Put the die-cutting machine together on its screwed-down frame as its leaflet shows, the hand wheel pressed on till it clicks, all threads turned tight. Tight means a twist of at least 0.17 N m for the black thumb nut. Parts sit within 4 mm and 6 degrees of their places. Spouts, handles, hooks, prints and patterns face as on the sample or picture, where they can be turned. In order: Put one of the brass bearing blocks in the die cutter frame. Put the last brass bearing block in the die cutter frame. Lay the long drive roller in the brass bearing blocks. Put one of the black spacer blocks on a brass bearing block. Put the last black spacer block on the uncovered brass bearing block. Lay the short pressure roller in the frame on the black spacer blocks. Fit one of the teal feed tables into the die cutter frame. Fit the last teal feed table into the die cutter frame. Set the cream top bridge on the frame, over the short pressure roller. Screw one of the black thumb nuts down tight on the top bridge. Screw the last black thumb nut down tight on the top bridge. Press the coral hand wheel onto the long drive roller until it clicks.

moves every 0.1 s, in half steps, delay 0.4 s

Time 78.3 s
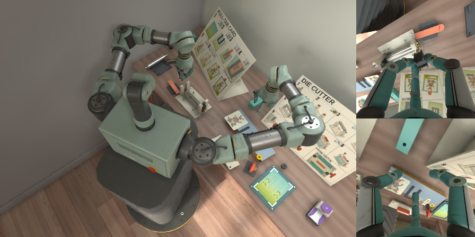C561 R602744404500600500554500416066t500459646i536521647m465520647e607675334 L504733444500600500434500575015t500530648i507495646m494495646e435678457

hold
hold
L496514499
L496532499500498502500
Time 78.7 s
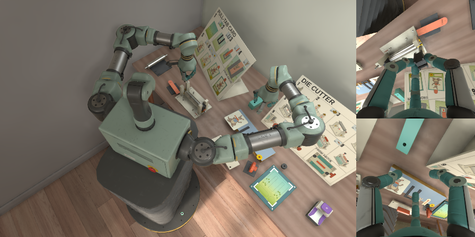C561 R602744404500600500554500416066t500459646i536521647m465520647e607675334 L507734443500600500438501579015t500530648i507495646m494495646e437679456

L496554499
L498564500
L498570500
L498572498
L496568499
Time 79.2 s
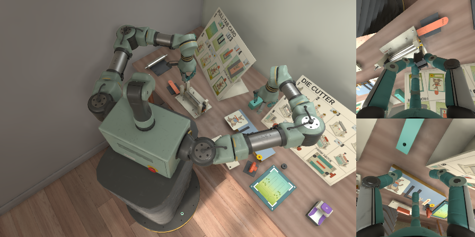C561 R602744404500600500554500416066t500459646i536521647m465520647e607675334 L506737443500600500439500579015t500530648i507495646m494495646e437680457

L496560499
L498546498
L498534498
L498522498
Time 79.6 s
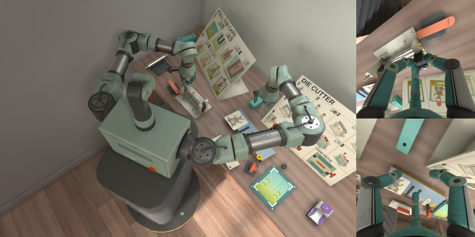C561 R602744404500600500554500416066t500459646i536521647m465520647e607675334 L506749443499600500438500578015t500530648i507495646m494495646e438690457

L498514498
hold
hold
hold
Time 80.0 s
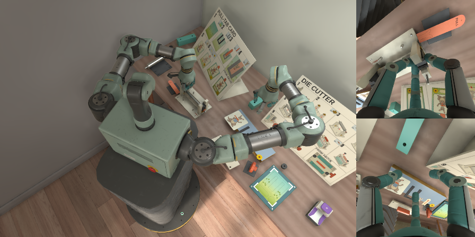C561 R602744404500600500554500416066t500459646i536521647m465520647e607675334 L506757443499600500438500578015t500530648i507495646m494495646e438694457

Lt500494498i515492501m484492501
Lt500503498i523488501m477488501
Lt500512497i530483500m470484500
Lt500514498i520489500m480488500
L498496498t500510500m489494500
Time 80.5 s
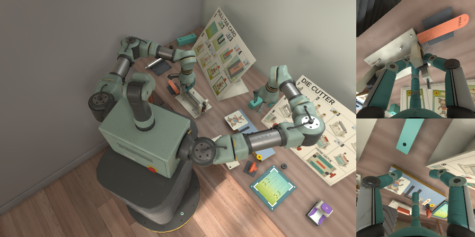C561 R602744404500600500554500416066t500459646i536521647m465520647e607675334 L506759443499600500438500578015t500530648i507495646m494495646e438695457

Lt500503501i503498500
Lt500499501
hold
hold
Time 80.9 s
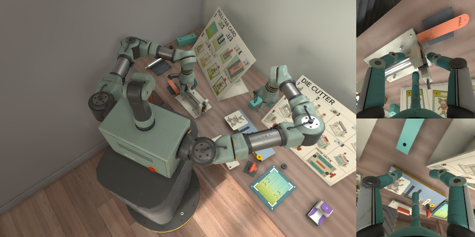C561 R602744404500600500554500416066t500459646i536521647m465520647e607675334 L507759443499600500438500578060t500539646i532481647m468482646e438695456

hold
L498490498
L498476498
L498454498
L496428499
L496414499
L496412501
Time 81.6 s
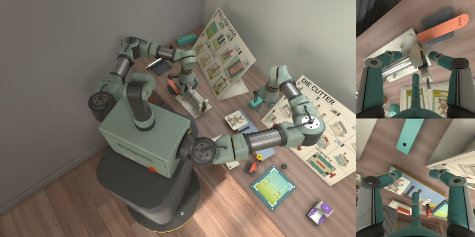C561 R602744404500600500554500416066t500459646i536521647m465520647e607675334 L506759443499600500438500578066t500541647i535480647m464480647e438695457

L489428510
L474450530
L454470559
L433488586500498498500
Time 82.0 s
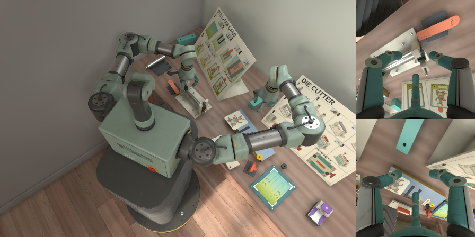C561 R602744404500600500554500416066t500459646i536521647m465520647e607675334 L506749443500600500438500578066t500541647i535480647m464480647e437689457

L419502602
L414512611
L412516611502498500500
L412520611
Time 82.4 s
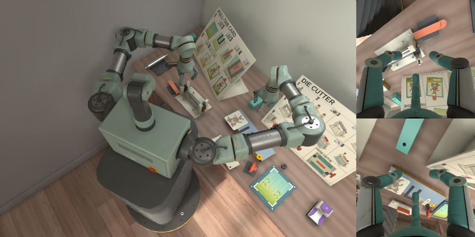C561 R603744404500600500554500416066t500459646i536521647m465520647e607675334 L504740447499600500438500578066t500541647i535480647m464480647e434682457

L412522611
L412526611500498500500
L414528611
L414530611
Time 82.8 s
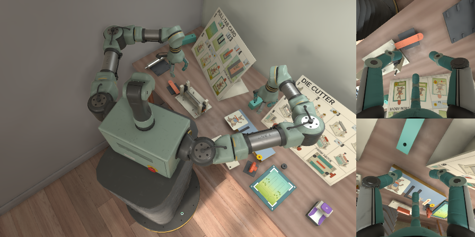C561 R602744404500600500554500416066t500459646i536521647m465520647e607675334 L490741465500600499437501578066t500541647i535480647m464480647e420682458

L417530604502498500500
L426532595
L438530577
L456526559
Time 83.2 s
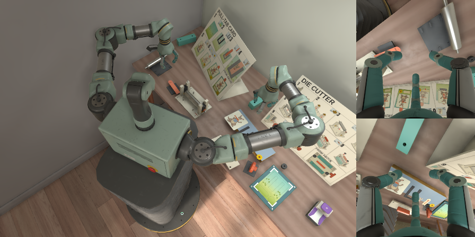C561 R602744404500600500554500416066t500459646i536521647m465520647e607675334 L476746483500600499436501577066t500541647i535480647m464480647e410683458

L471522536
L482516519
L491510507
hold
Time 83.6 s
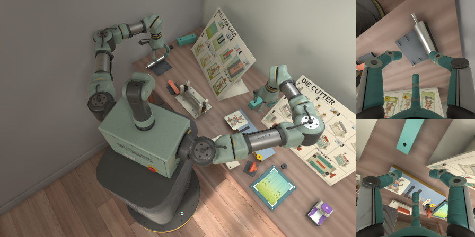C561 R602744404500600500554500416066t500459646i536521647m465520647e607675334 L463752501501600500436501577066t500541647i535480647m464480647e407687457

hold
hold
L500518498
L500540498
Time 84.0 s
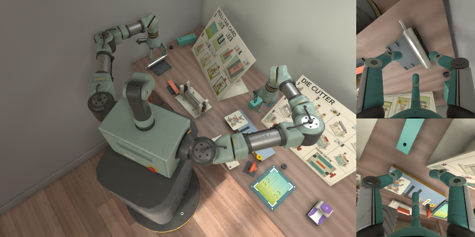C561 R602744404500600500554500416066t500459646i536521647m465520647e607675334 L460755505501600500436500577066t500541647i535480647m464480647e408688457

L500562498
L498570498
L498562498
L498548498
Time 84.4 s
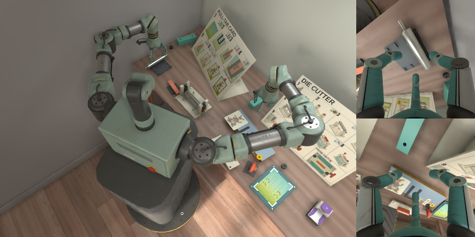C561 R602744404500600500554500416066t500459646i536521647m465520647e607675334 L460756505500600500436500577066t500541647i535480647m464480647e408689457

L500532498
L499520496
hold
hold
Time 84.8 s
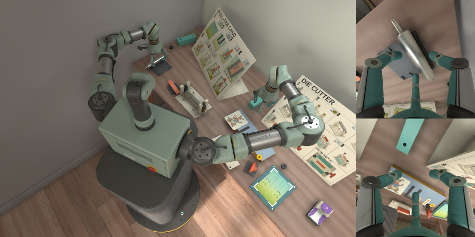C561 R602744405500600500554500416066t500459646i536521647m465520647e607675334 L460767505500600500436500577066t500541647i535480647m464480647e409695457

hold
hold
L498498498t500491500i493504500m508504500
Lt500488500i490506500m511506500
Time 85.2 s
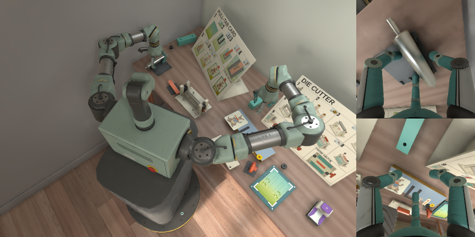C561 R602744404500600500554500416066t500459646i536521647m465520647e607675334 L460771505500600500436500577066t500541647i535480647m464480647e409698457

Lt500488500i490506500m511506500
Lt500487500i490506500m511506500
Lt500488500i490506500m511506500
Lt500500499i489506500m511507500
Lt500499498m506504499
Lt500488495i490507495m511507494
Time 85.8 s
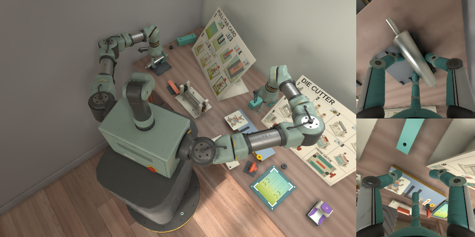C561 R602744404500600500554500416066t500459646i536521647m465520647e607675334 L460771505500600500436500577046t500530647i527484647m473485647e409698457

L498500498500500502500t500478492i482511489m520512488
L498498498t500472489i476515484m525515483
L500488498i478515485
L499474496t500475489m521516486
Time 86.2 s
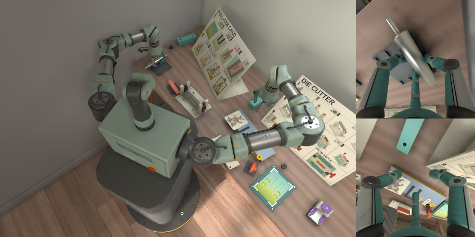C561 R602744404500600500554500416066t500459646i536521647m465520647e607675334 L460771505501600500436500577036t500530648i520487648m479488649e409698457

L499454496
L500430498i483515488
L499418496500502500500
L499422496500506500500
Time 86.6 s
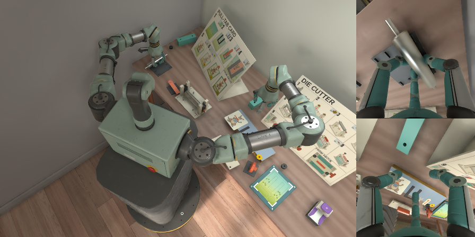C561 R602744405500600500554500416066t500459646i536521647m465520647e607675334 L460771505499600500436499577027t500526647i515487645m486487645e410698457

L506428487500516500500
L516428472500528500500
L530426453500538500500
L542428436500544500500
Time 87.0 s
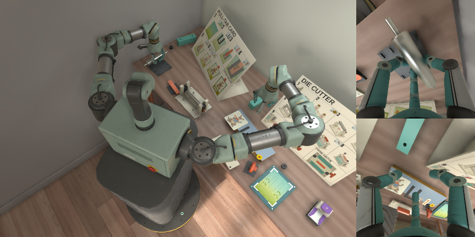C561 R602744405500600500554500416066t500459646i536521647m465520647e607675334 L460763505500600500436500577026t500525647i514487644m487487644e409693457

L550438424500548500500
L557446417500550500500
L559456415500550500500
L561462413500550500500
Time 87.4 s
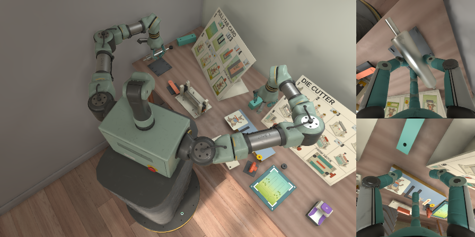C561 R602744405500600500554500416066t500459646i536521647m465520647e607675334 L462752502500600500446500584026t500525647i514487644m487487644e407686457

L558466411500550500500
L560470411500550500500
L560472409500550500500
L562476411500548500500
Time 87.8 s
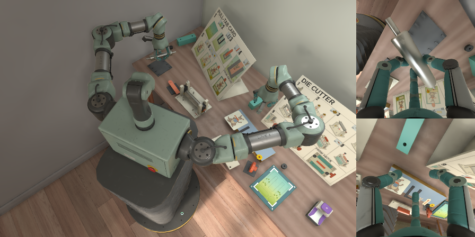C561 R602744404500600500554500416066t500459646i536521647m465520647e607675334 L472744489500600500472500596026t500525647i514487644m487487644e408680457

L562478409500548500500
L560482409500548500500
L560484409500550498500
L560486409500550498500
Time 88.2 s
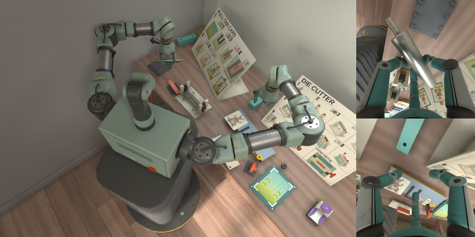C561 R602744404500600500554500416066t500459646i536521647m465520647e607675334 L482740475499600500500500600026t500525647i514487644m487487644e413677457

L560488409498550500500
L560490409500550500500
L560492409500550500500
L562494411500548498500
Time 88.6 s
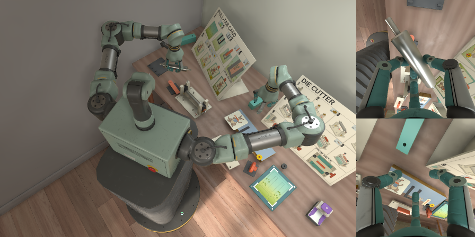C561 R602744404500600500554500416066t500459646i536521647m465520647e607675334 L492737460499600501528500596026t500525647i514487644m487487644e422675457

L557498415500546500500
L552500422500542500500
L542504436500536500500
L530506452500528498500
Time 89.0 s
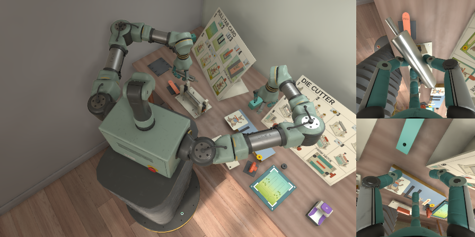C561 R602744404500600500554500416066t500459646i536521647m465520647e607675334 L503737446499600500554500584026t500525647i514487644m487487644e433673456

L518506467500518498500
L507504481500512498500
L503502490
hold
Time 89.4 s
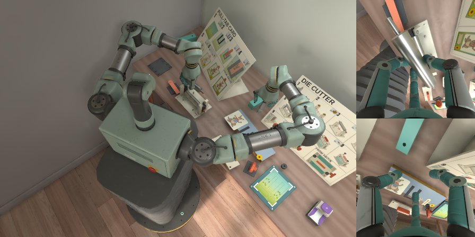C561 R602744404500600500554500416066t500459646i536521647m465520647e607675334 L512737433499600501573500568026t500525647i514487644m487487644e446672453

hold
hold
hold
L498510500500498500500
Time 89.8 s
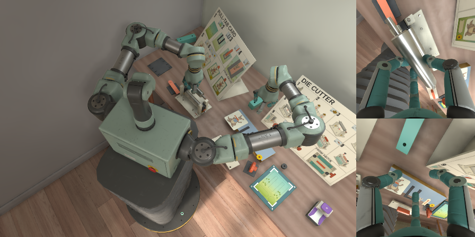C561 R602744404500600500554500416066t500459646i536521647m465520647e607675334 L515739429500600500579500561026t500525647i514487644m487487644e449674453

L500528502
L500550502
L500562500
L498562498
L498558498
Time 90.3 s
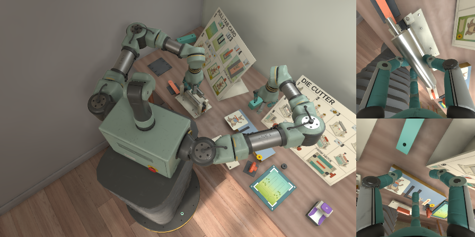C561 R602744404500600500554500416066t500459646i536521647m465520647e607675334 L515740428500600500579500561026t500525647i514487644m487487644e449674453

L496544499
L498532498
L496520499
L498510498
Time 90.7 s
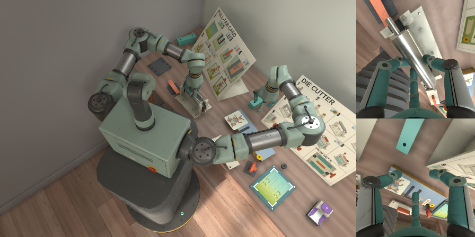C561 R602744404500600500554500416066t500459646i536521647m465520647e607675334 L516750429499600500579500562026t500525647i514487644m487487644e451681453

hold
hold
hold
R489496493t500496500i503502500m496502500 L498498498i483514488m518514488
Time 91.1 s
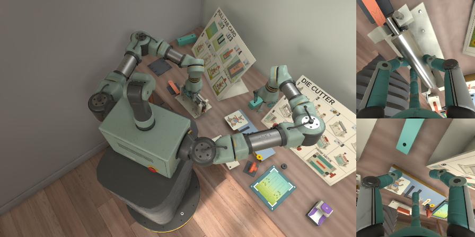C561 R602744404500600500554500416066t500459646i536521647m465520647e607675334 L516758429500600500579500562026t500525647i514487644m487487644e451686453

R481498495t500487500i511506500m489507500 Lt500485493i491509493m510509493
R480500515t500479500i518510500m482510500 Lt500501498i507500500m493500500
R484502545t500475500i522513500m478513500 L496494499t500512499i518493502m481493502
R497506579t500472500i524514500m476514500 L496484501t500514500i520493503m479492503
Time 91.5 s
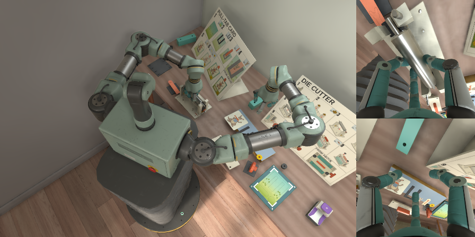C561 R602744404500600500554500416067t500459646i536521647m464520647e607675334 L516758429500600500579500562026t500525647i514487644m487487644e451686453

R508512604t500479500i520511499m480512499 L496466501t500513500i520493502m479493502
R520516616t500486499i512507499m488507499 L498442500t500505501i508497501m491498501
R524520618t500496499 L498418498t500501500i502500500m498501500
R524522604t500499500 L496406499500496502500t500499500i498501500
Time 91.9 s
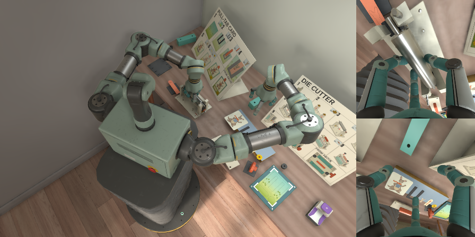C561 R600745408500600500554500416112t500435647i555532647m445532647e607675337 L516758429500600500579500562042t500532646i523484645m478484645e451686453

R522524586 L490406503500492500500t500499500
R517524562 L469420522500482500500
R512524541 L445438544500474500500
R505518522 L418458568500464500500
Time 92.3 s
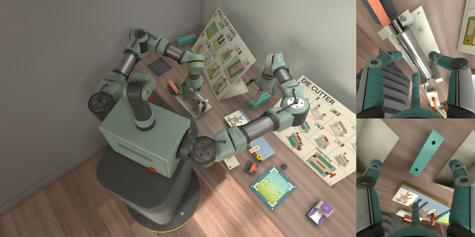C561 R604748427499600499554500416142t500418646i571541646m429541647e601676354 L516749429500600500579500562065t500540647i535480647m465480647e451681453

R501512510 L404474582500460500500
L395486589500456500500
L393496591500456500500
R498498498 L391502592500454500500
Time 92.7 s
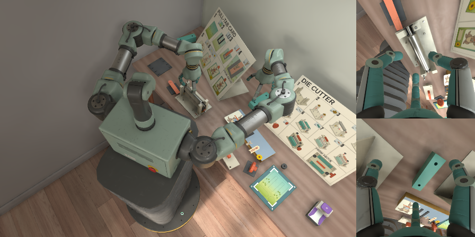C561 R607752437499600500554500416142t500418647i571541647m429541647e595681368 L511736433500600501572500570063t500539647i534480647m466480647e445672453

L391508592500454500500
L393512591500454500500
L395518589500456500500
L406524580500460500500
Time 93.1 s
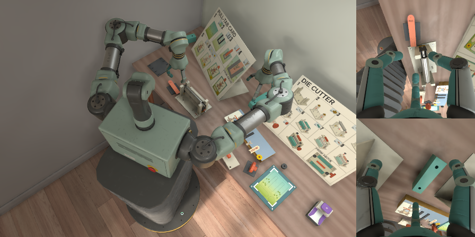C561 R607754438500600500554500416142t500418647i571541647m429541647e594682369 L494734448500600500552500585063t500539647i534480647m466480647e427671456

L418530568500464502500
L440532549500472502500
L462532531500478502500
L480524517502486500500
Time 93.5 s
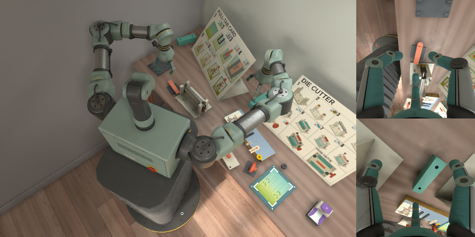C561 R607754438500600500554500416142t500418647i571541647m429541647e594682369 L477737463500600500529500596063t500539647i534480647m466480647e408673456

L491516507
L496508501
hold
hold
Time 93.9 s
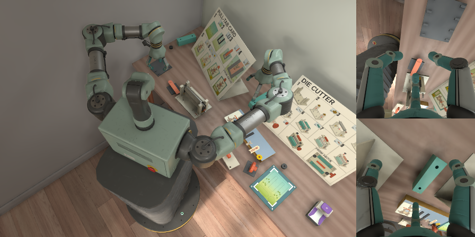C561 R607754438500600500554500416142t500418647i571541647m429541647e594682369 L467742472500600499513501599062t500539647i534480647m466481647e399677455

hold
hold
hold
hold
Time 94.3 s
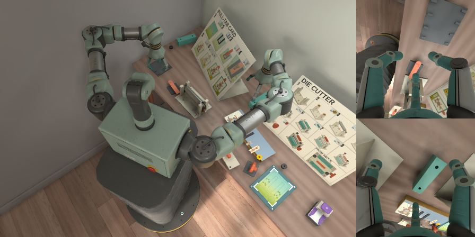C561 R607754438500600500554500416142t500418647i571541647m429541647e594682369 L467744472500600500511500599062t500539647i534480647m466481647e398679455

L502496498
hold
hold
L500498498
hold
hold
Ri512507493m488507493
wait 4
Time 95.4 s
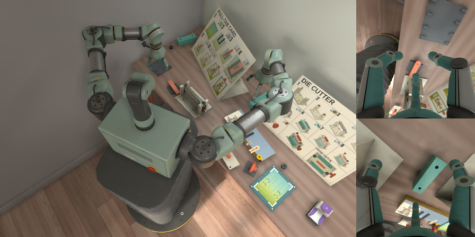C561 R607754438500600500554500416142t500418647i571541647m429541647e594682369 L467744472500600500511500599062t500539647i534480647m466481647e398679455

hold
hold
hold
hold
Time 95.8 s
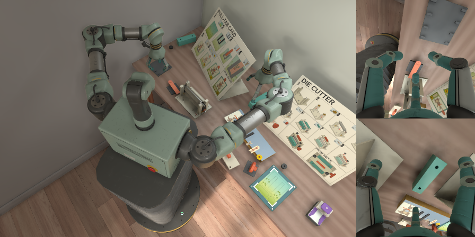C561 R607754438500600500554500416142t500418647i583548640m417548640e594682369 L467744472500600500511500599062t500539647i534480647m466481647e398679455

hold
hold
R497496496
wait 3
R500516498
R500534500
R500554498
R498558498
R498552498
R498540498500500498500
R500526498
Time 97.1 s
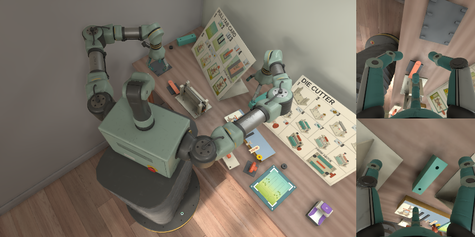C561 R607756438500600500554500416142t500418647i583548640m417548640e594684370 L467744472500600500511500599062t500539647i534480647m466481647e398679455

R499516496
R499508496
hold
hold
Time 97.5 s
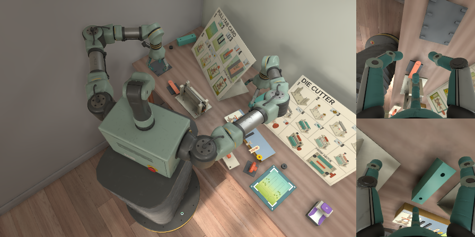C561 R607766439500600500554500416142t500418647i583548640m417548640e593690371 L467744472500600500511500599062t500539647i534480647m466481647e398679455

hold
Ri494497504m506497504
Ri493496504m507496504
Ri493496504
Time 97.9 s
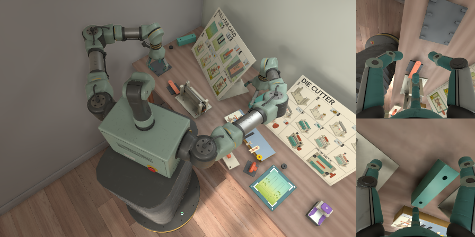C561 R607768439501600500554499416142t500418647i583548640m417548640e593690371 L467744472500600500511500599062t500539647i534480647m466481647e398679455

Ri495497502m504497502
Ri496498502m504498502
Rt500499500i496498502m504498502
Rt500500499i496498502
Ri497498501m503498501
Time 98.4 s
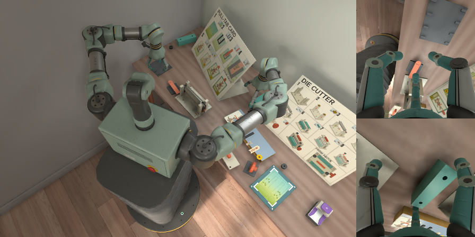C561 R607768439501600500554499416142t500418647i577544643m423545643e593691371 L467744472500600500511500599062t500539647i534480647m466481647e398679455

Rt500501500
hold
Ri498500501m502500501
Ri498501500
hold
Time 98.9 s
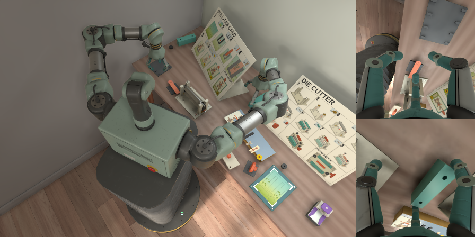C561 R607768438501600500554499416142t500418646i573542645m426542645e593690371 L467744472500600500511500599062t500539647i534480647m466481647e398679455

hold
R498482498
R498466498
R498442498
R497426496
R497426494
R496436488500496500500
R490454469500488500500
